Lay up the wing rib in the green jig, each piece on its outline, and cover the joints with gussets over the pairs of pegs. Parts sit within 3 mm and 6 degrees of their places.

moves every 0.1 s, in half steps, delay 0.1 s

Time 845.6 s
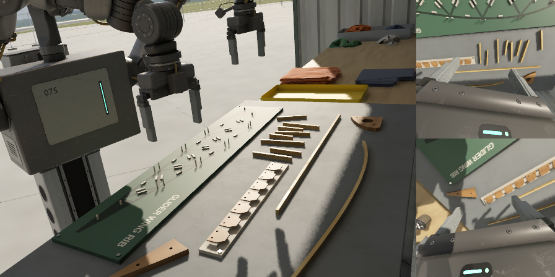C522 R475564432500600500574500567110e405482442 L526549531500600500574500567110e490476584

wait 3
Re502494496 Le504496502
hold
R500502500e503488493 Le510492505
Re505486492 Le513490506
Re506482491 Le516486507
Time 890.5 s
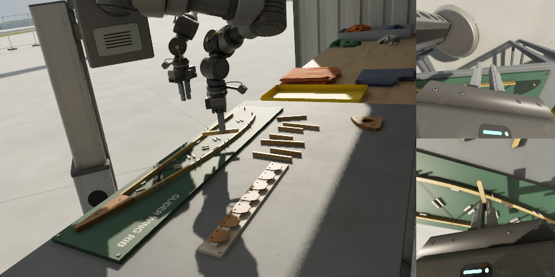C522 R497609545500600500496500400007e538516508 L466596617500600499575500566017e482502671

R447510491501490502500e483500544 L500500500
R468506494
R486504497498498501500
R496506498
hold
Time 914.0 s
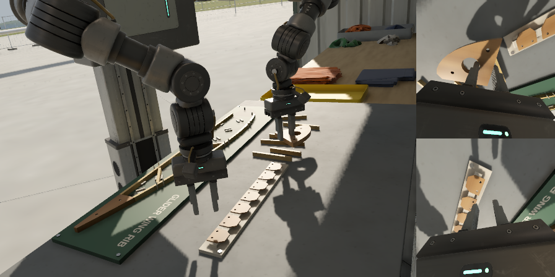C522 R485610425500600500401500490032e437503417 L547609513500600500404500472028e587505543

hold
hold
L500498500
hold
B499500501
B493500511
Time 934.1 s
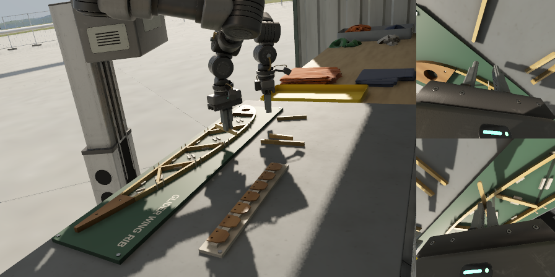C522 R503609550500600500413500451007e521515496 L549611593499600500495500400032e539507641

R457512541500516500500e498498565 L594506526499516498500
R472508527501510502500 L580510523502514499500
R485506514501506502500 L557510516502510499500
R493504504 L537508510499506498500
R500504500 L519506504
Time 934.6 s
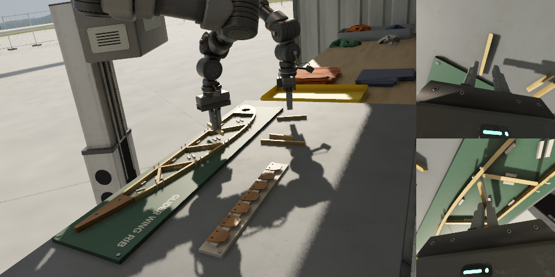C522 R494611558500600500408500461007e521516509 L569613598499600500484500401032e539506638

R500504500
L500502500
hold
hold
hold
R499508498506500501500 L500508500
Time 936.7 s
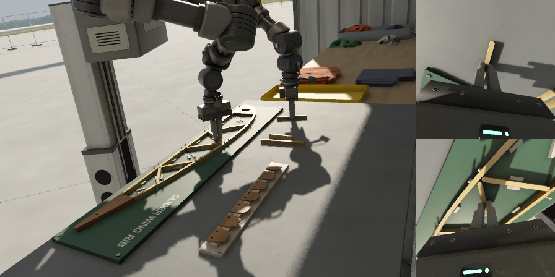C522 R495620557500600500408500461007e518523508 L570623599500600500482500402007e538514633

hold
hold
hold
R500502500500500500510 L500500500
hold
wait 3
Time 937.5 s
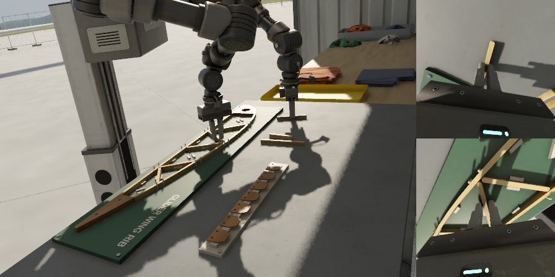C522 R495620557500600500408500461017e518523508 L571623599500600500483500402007e538514633

hold
R498496501 L500496500
R498492501 L500488500
R500484500 L501474502500498500500
R500474500 L499460506498494501500
R506466498500498500500 L496450509499488503500
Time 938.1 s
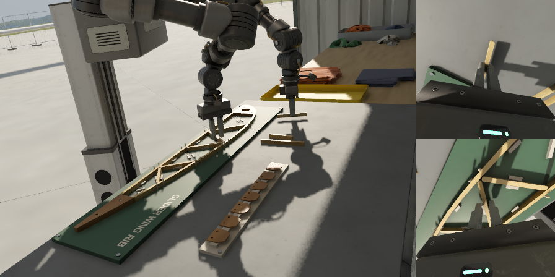C522 R495618557500600500408500461017e519522508 L571619599500600500483500401007e538512634

R515464498500496500500 L498446515501482502500
R534470498500490500515 L498454523500476500500
R559480496500482500500 L496466528500470500500
R582488495500476500500e511464484 L497480533500466500500
R600496494500470500500e510464486 L497488533500466500500
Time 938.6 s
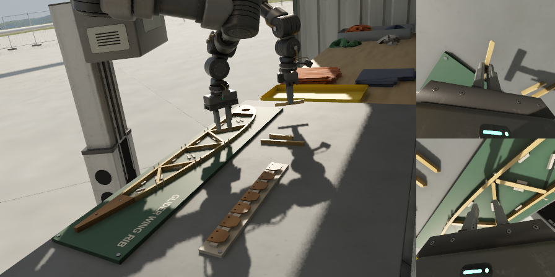C522 R503611557500600500412500453032e521515506 L570609604500600500503500400007e539505643

R609500493500468500500e508468490 L497494533500466500500
R611500492500468500500e506474498 L496496531501466502500
R609500493500468500500e504476507 L496496531501466502500
R609502493500466500500 L496496531500466500500
R600504494502468499500 L497496533500466500500
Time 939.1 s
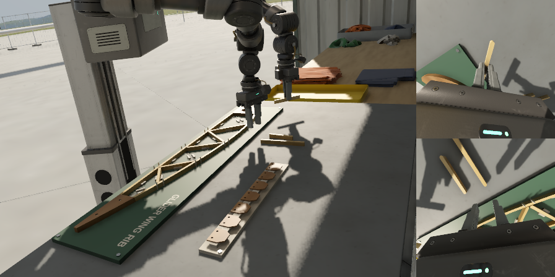C522 R531611555499600500428499430032e523507505 L569607612499600500533500406007e537505651

R584510494501474497500 L497496533500466500500
R562510497501482497500 L497496533500466500500
R538508497499488498500 L496494531500466500500
R521504499500492500500 L495494529500470500500
R507504500 L496496524500474500500
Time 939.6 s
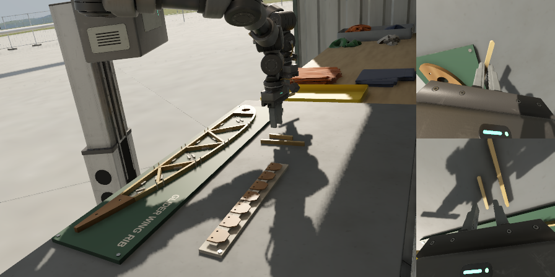C522 R547613554500600500442500419032e523507510 L569606620500600500559500420007e535506659

L499498517500482500500
R499502498 L500498512500488500500e498494508
L499498506502494499500
hold
hold
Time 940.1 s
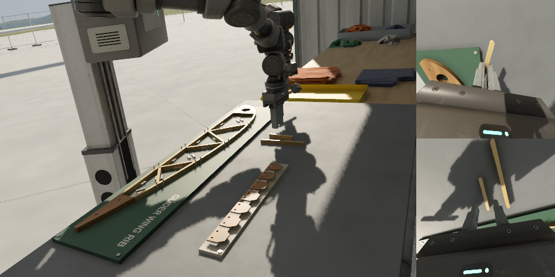C522 R548614554500600500443500418032e523507511 L568605624500600500569500428007e534505663

hold
R500508500 L500500500
R502518499500500500492
R502528499
R502532499e490534504
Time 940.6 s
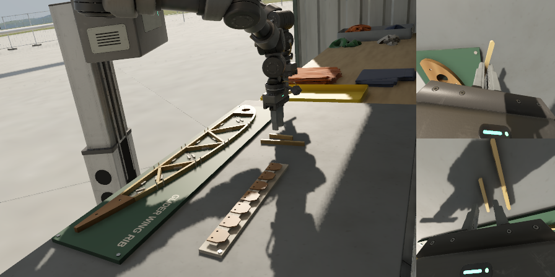C522 R548616553500600500443500418028e522509511 L568605624500600500569500427007e534505663

R500534500
R499530498
R499520498
R500510500
hold
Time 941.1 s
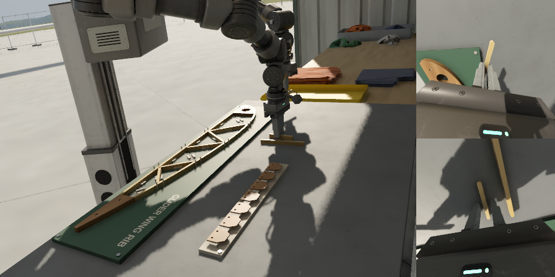C522 R548623553500600500443500418024e520516513 L568605624500600500569500427007e534505663

hold
hold
R500500500500500500476
hold
hold
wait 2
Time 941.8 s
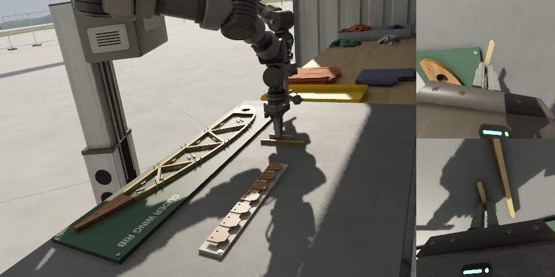C522 R548623553500600500443500418007e520516513 L568605624500600500569500427007e534505663

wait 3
R500492500 L491500494498502501500
R499482498 L477500486498508501500
R496466493501496497500 L456500476500516500500
R490452488499492498500 L437500464500526500500
R481444477500486500500 L420502451500532500500
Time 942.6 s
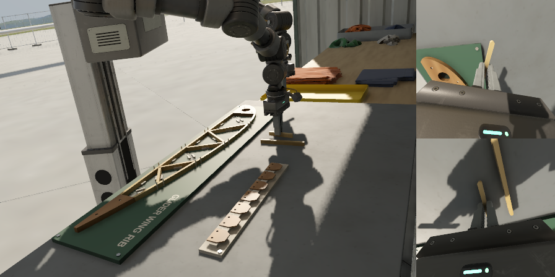C522 R548620553500600500443500418007e521513511 L564606621500600500565500424007e533505664

R471448466501480502500 L409502446500536500500
R466462453501476502500 L405502444500538500500
R461474449500472500500 L404502442498540501500
R460486447500470500500 L404502442499538503500e512510459
R458492448498470501500 L405504444501538502500e515510448
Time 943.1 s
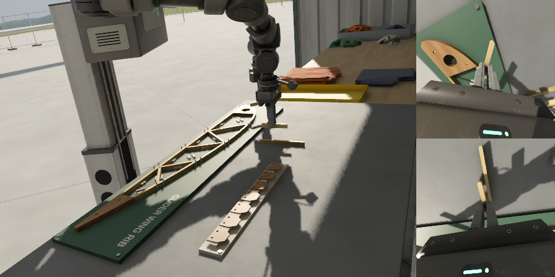C522 R541609544501600500459501409007e524503497 L542606608500600500538500407007e534507661

R459496446498470501500 L405502444500538500500
R459496446500470500500 L403502443500540500500
R459496446501470502500 L404502445500538500500
R457496447501468502500e489502441 L405504444500538500500
R459496446498468501500e486506440 L405504444500538500500e505524400
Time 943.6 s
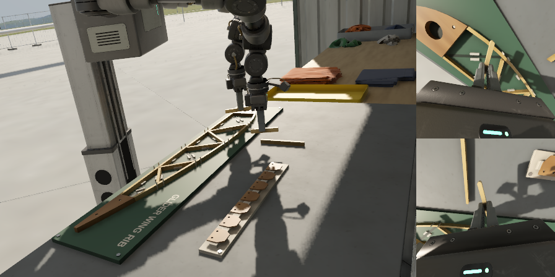C522 R531607531501600500485500401007e523499483 L517607594500600500505500400007e537512645

R460496447500470500500e486500445 L404502442501538502500e506504378
R460496447500470500500 L404502442501538502500e499502371
R457496447500470500500e481500443 L405502444501540502500e484512370
R457496447498470501500e477512437 L405502444498540501500e473510368
R460498447498470501500 L405502446498538501500e465500361
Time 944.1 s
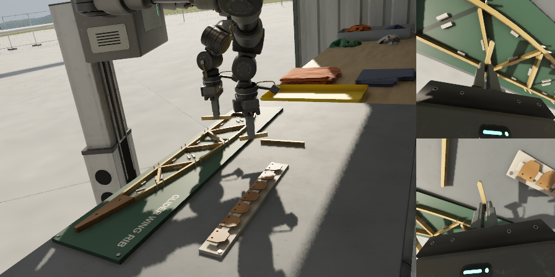C522 R520606517501600500512500401007e519499469 L494608580500600500471500404007e537516616

R467498455500474500500 L418502452500532500500
R473498465500480500500 L435502461500526500500
R481498477500486500500 L456500476500518500500
R490498488498492501500 L475500487500510500500
R497498495498496501500 L488500496
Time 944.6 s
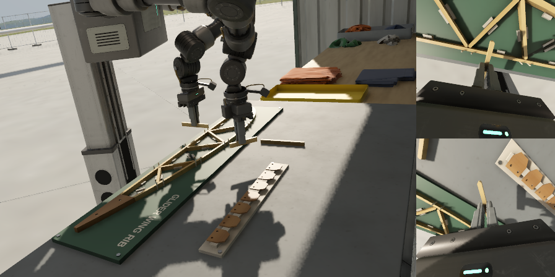C522 R512606507501600500532500405007e515499458 L475608569500600500447500415007e528517589

hold
R498500501
hold
hold
L500500500 B500500497
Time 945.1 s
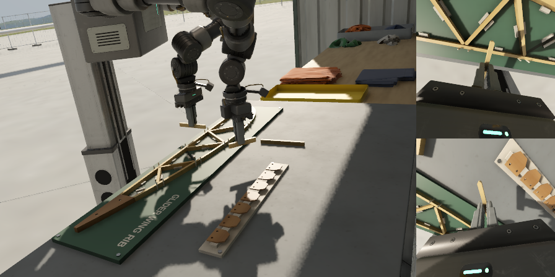C522 R511605506500600499534499406007e514499457 L473608568500600500446500416007e527518587

B500500487
B500500472
R498500497502500499500 L499500498500502500500 B500500457
B500500446
B500500437
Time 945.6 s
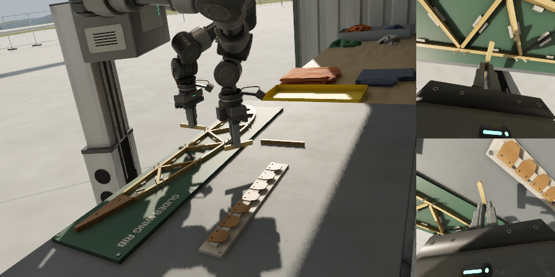C522 R507605500500600499527499404007e506499451 L474608565500600500440500420007e528518579

R499500498 L499500498 B500500429
B500500425
B500500425
B500500429
B500500434
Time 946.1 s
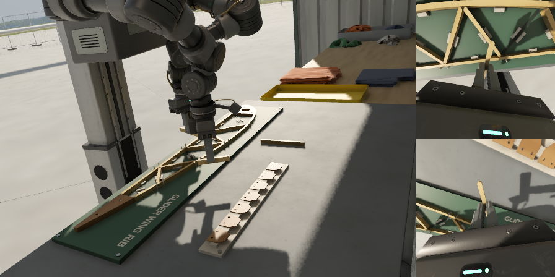C522 R489606481500600500504500400007e473499432 L471608552500600500423500437007e528518552

B500500442
B500500452
B500500465
B500500479
B502500490
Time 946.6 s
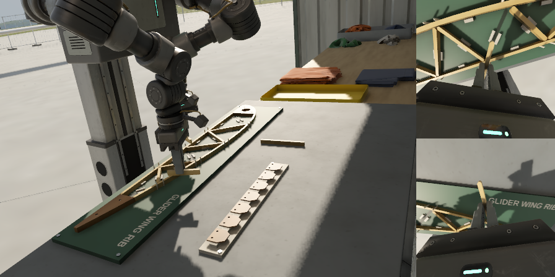C522 R468606468501600500481500402007e445499425 L467608541500600500410500456007e523518531

R504500502 B510500484
B520499469
R502502496 B527499456
B527499457
B519499470
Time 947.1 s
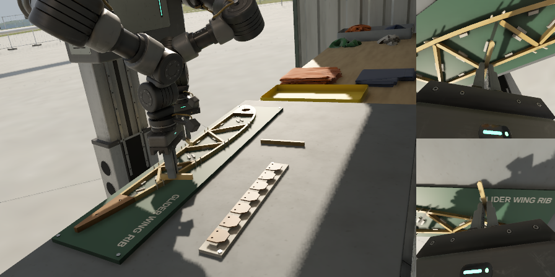C522 R465605463500600499474499404007e437499418 L469608535500600500407500463007e524518517

B508500487
R499494513
hold
L502498506
R501502494
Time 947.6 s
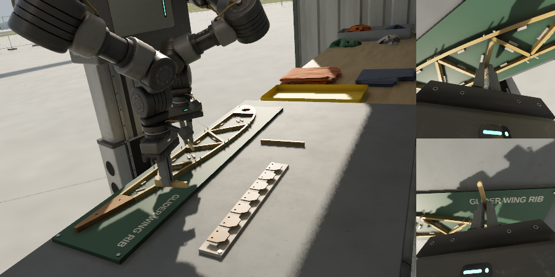C522 R462605455501600500467500406007e433499415 L471608527500600500405500469007e525518508

hold
hold
hold
hold
hold
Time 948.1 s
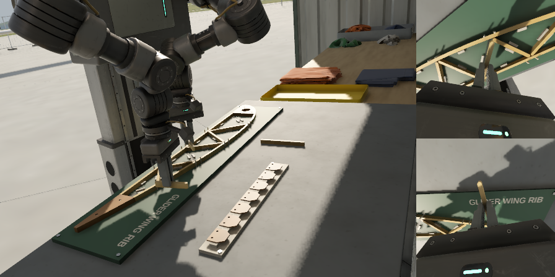C522 R462606454500600500467500406007e433499415 L472608526500600501405500469007e525518508

hold
L499506498
L497512502
L496514505
L499512506
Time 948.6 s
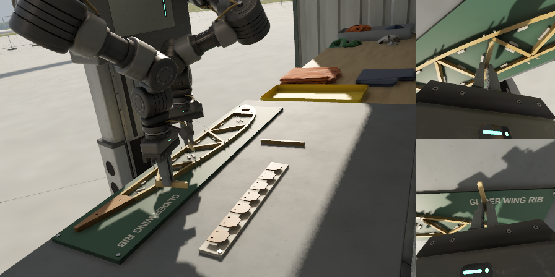C522 R462606454500600500467500406007e433499415 L471609526500600500405500469007e525519508

L499510503
L500508500
hold
L500502500
hold
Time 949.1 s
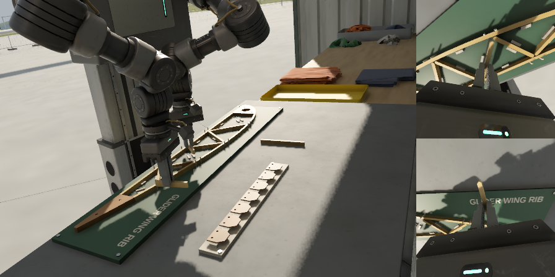C522 R462605454500600500467500406007e433499415 L471612527500600500405500469007e525521509

hold
L500500500
hold
hold
L499502503
L500504504503500501500
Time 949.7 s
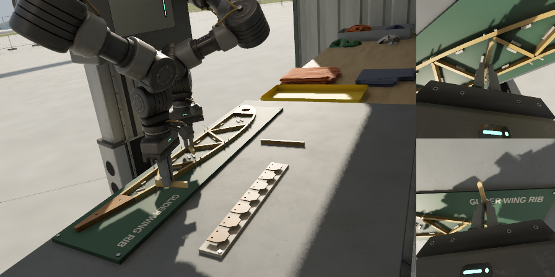C522 R462605454500600500467500406007e433499415 L471612527500600500405500469007e525521509

L500508504508500502500
L501512502512500504500
L502518499512500504500
L501520497510500505500
L501516494
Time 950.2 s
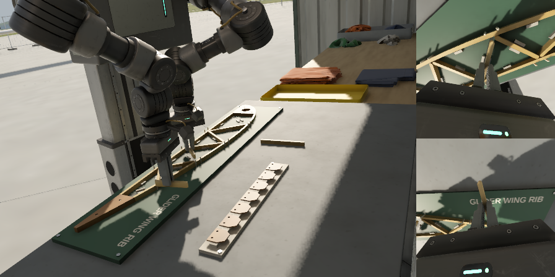C522 R462605455500600500467500406007e433499415 L471615527497600508405500469007e528523511

L502512492
L501510494499500498500
L502512499496500498500
L501512502491500496500
L499512503488498496500
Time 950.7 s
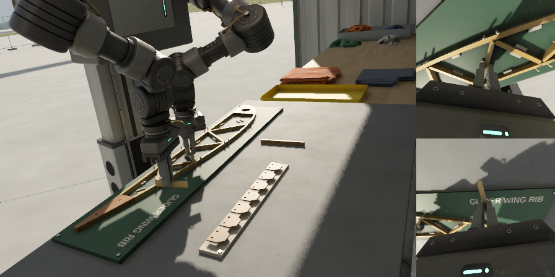C522 R462605455500600500467500406007e433499415 L471618526497600508405500469007e529525513

L499510503488498496500
L499508503491500496500
hold
L498500501
hold
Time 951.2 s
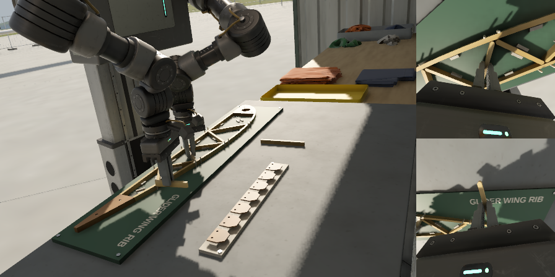C522 R462605455500600500467500406007e433499415 L471620527500600500405500469007e526528513

hold
L500500500498500501510
hold
hold
hold
hold
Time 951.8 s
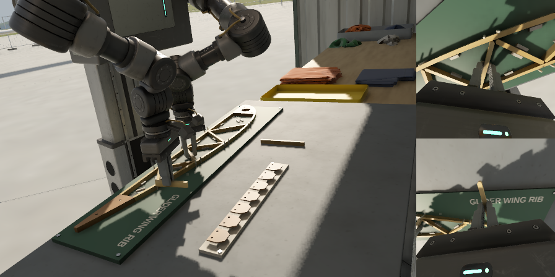C522 R462605454500600500467500406007e433499415 L471620527500600500405500469017e526528513

hold
R498500501500498500500 L500498500
R496500505500496500500 L501492502
R488500510501492502500 L500484500
R480502517501486502500e490520499 L500474500
R473504522500478500500e485528498 L506466501502498499500
R470504524500474500500e486524497 L517464504502496499500
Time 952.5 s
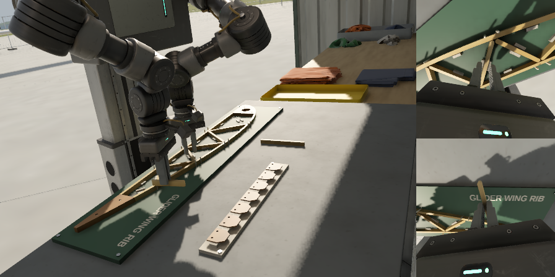C522 R459606457500600500474500403007e432501414 L472616527500600500405500469017e526526512

R468504527500474500500e497518502 L538472504500490500515
R467504530500472500500e503514505 L565480509500482500500
R467504530500472500500 L590490512500476500500
R469504529500472500500 L608496514500470500500
R466504529500472500500 L618500515500468500500
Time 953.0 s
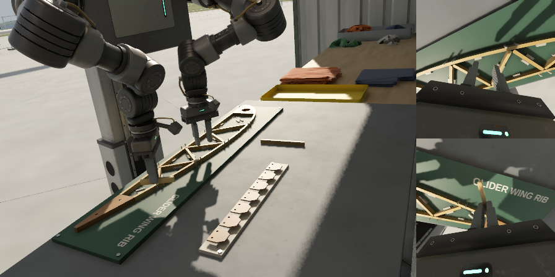C522 R451607464500600500498500400007e431505415 L486611529500600500410500456032e538519515

R466504529500472500500e493532504 L620500514500468500500e619470602
R466504529500472500500e492538505 L618500515500468500500e607466610
R466506529500474500500 L618500515500466500500e597466616
R466506529500472500500 L618500515500466500500e585478628
R467508530500472500500 L620500514500468500500e570488633
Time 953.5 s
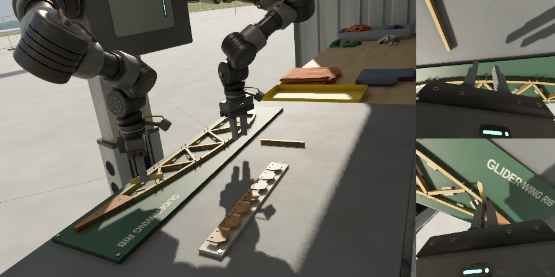C522 R442608471500600500522500402007e430512416 L516611532500600500427500432032e567512541

R468510527500474500500 L622502518500468500500
R473512522500480500500 L621504516500468500500
R479514516500484500500 L607506513499470498500
R486512509500490500500 L589510510499476498500
R492508505 L565510509500482500500
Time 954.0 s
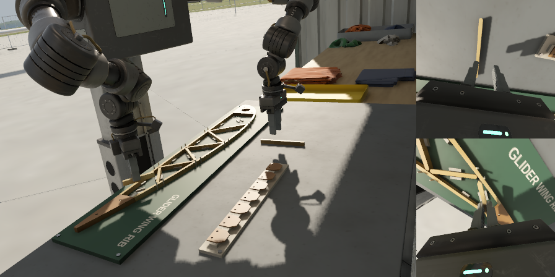C522 R436611477500600500540500408007e431519419 L545612536500600500448500415032e580507571

R498504501500498500500 L544508506500488500500
R500504500 L523506502500494500500
R500504500
L500502500
hold
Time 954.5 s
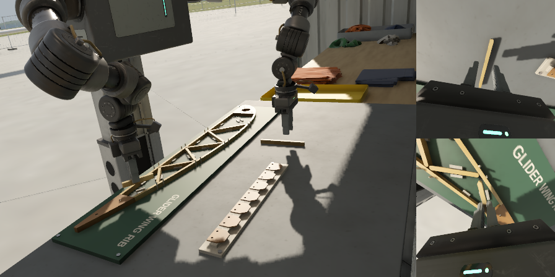C522 R435612477500600500542500409007e431521419 L554614537500600500454500411032e581507578

hold
hold
R498506501496500509500 L499508498
R498514501493500519500 L498518497500498500492
R501518502491500520500 L498528497
R503518501492502514500 L502532499
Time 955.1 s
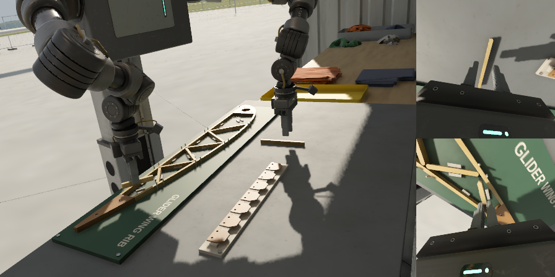C522 R435614477494600498542501409007e436521422 L553615537500600500454500411027e581508577

R506514501495500508500 L500532500
R507512503 L499528498e495512489
R504512502501500497500 L497518499e496508490
R501514502503500493500 L500510500
R498512501505500490500 L500504500
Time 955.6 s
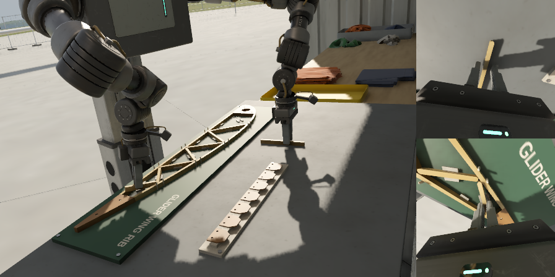C522 R436617478488599495541500409007e442523426 L553622536500600500455500411024e580512575

R497512499508500486500 L500502500499500498476
R496510500508500486500
R496508498506500487500e437514478 L498498501
Re459512488
L500498500
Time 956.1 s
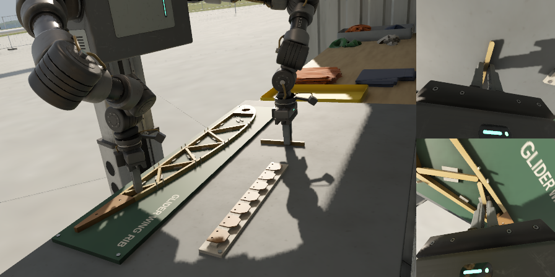C522 R436620478499600500541500409007e429526421 L553623536500600500455500411008e579513575

hold
L502500499
R500502500
hold
hold
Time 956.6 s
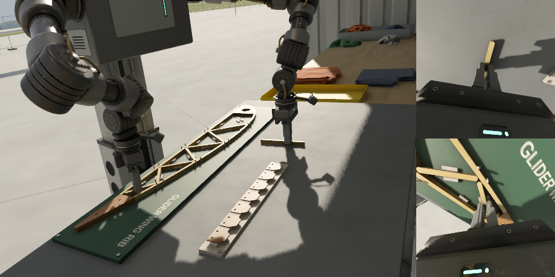C522 R436620477500600500541500409007e427527420 L553623536500600500455500411007e579513575

hold
R499502498500500500510
R499502498500500500508
hold
hold
R501496502 L500496500
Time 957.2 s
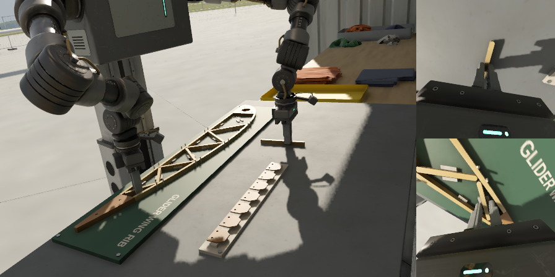C522 R436620477500600500541500409016e426527420 L553623536500600500455500411007e579513575

R501492502 L500488500
R500484500 L498476504501502502500
R499474498 L493460511501504502500
R503466498500504500500 L487450525500508500500
R510464494500512500500 L480448539502514499500
